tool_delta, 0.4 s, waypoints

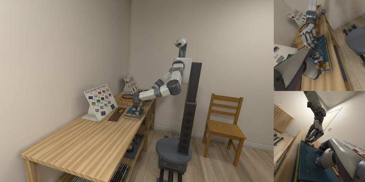R 26 540 1330, -32 74 -58, -36 -67 -65, 9, tips 16 37 122, 24 61 125, 7 61 125, -10 40 66, -21 39 59. L 30 534 1203, 0 100 0, 3 0 -100, 13, tips 18 -30 124, 27 -58 126, 7 -57 125, -10 -43 56, -22 -42 51. Base. Camera 590, 1 25 97, 100 -5 0

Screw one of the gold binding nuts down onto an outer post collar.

R497489509502499500534t497467503i500500500m500500500r500500500l500500500 L498502502499500608488t501483494i495512495m499508496r500500500l500500500 B500500500
